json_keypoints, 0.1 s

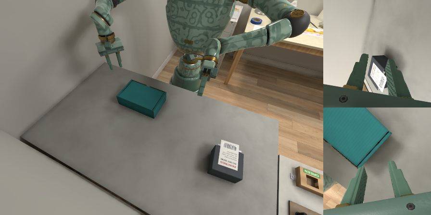R 574 -245 221, 11 12 -99, 80 -60 2, 36. L 572 189 221, 86 7 -50, -50 -3 -87, 30. Base. Camera 1048 219 707, -55 -25 -80, -41 91 0
{"right": {"points": [561.1, -260.1, 339.3, 552.0, -228.7, 220.5, 596.8, -262.0, 221.4]}, "left": {"points": [468.6, 181.1, 281.2, 559.9, 188.3, 199.7, 584.7, 189.9, 243.1]}, "base": [0.0, 0.0, 0.000]}

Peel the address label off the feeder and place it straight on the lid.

{"right": {"points": [561.5, -260.7, 315.1, 552.5, -229.2, 196.3, 597.3, -262.6, 197.2]}, "left": {"points": [469.1, 181.7, 256.3, 560.4, 188.9, 174.7, 585.3, 190.6, 218.1]}, "base": [0.1, 0.1, 0.000]}
